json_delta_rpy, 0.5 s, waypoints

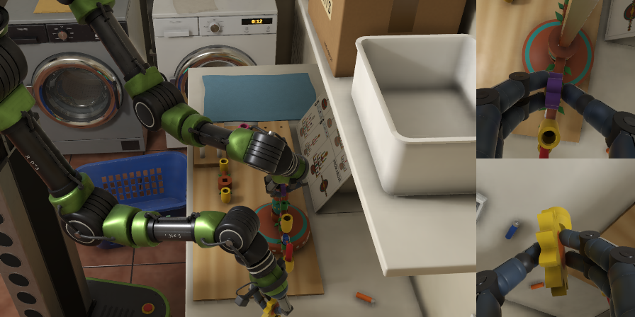R 653 -298 171, 9 13 -99, -82 58 0, 11, tips 0 -15 146, 12 11 146, -12 14 145. L 641 -1 240, -12 38 -92, 95 30 0, 9, tips 0 13 145, 12 -13 146, -12 -13 146. Base. Camera 707 -1022 1233, -13 74 -66, 99 17 0

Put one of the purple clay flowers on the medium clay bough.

{"right": {"position": {"x": -0.5, "y": 0.2, "z": 0.7}, "grip": 0.00, "thumb": {"thumb_x": 0.0, "thumb_y": 20.1, "thumb_z": -9.1}, "index": {"index_x": 0.0, "index_y": -15.3, "index_z": -7.1}, "middle": {"middle_x": 0.0, "middle_y": -18.4, "middle_z": -8.2}}, "left": {"position": {"x": 4.2, "y": 0.3, "z": -3.9}, "rotation": {"roll": -0.4, "pitch": -0.4, "yaw": -0.5}, "grip": 0.00, "thumb": {"thumb_x": 0.0, "thumb_y": -12.1, "thumb_z": -5.1}, "index": {"index_x": 0.0, "index_y": 11.8, "index_z": -4.2}, "middle": {"middle_x": 0.0, "middle_y": 12.8, "middle_z": -5.0}}, "base": {"forward": 0.0, "left": 0.1, "turn_left": 0.0}}
